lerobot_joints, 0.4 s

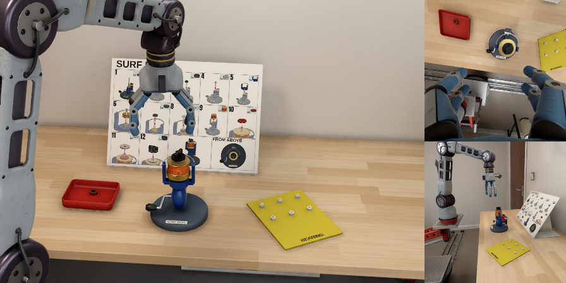R joints 29 8 102 1 69 50, 713 -227 281, 0 1 -100, 18 -98 -1, 100, tips 18 -58 147, 18 58 146, -18 58 147, -18 -58 147. Torso joints 334. Camera -517 -414 952, 87 5 -50, 7 -100 1
{"j1.pos": 29.5, "j2.pos": 8.3, "j3.pos": 102.4, "j4.pos": 0.6, "j5.pos": 69.5, "j6.pos": 49.9, "grip.pos": 79, "thumb_x.pos": 18.1, "thumb_y.pos": -58.1, "thumb_z.pos": 146.7, "index_x.pos": 18.4, "index_y.pos": 58.0, "index_z.pos": 146.4, "middle_x.pos": -18.4, "middle_y.pos": 58.1, "middle_z.pos": 146.7, "ring_x.pos": -18.4, "ring_y.pos": -58.0, "ring_z.pos": 146.6, "t1.pos": 333.8}

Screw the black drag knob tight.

{"done": true}
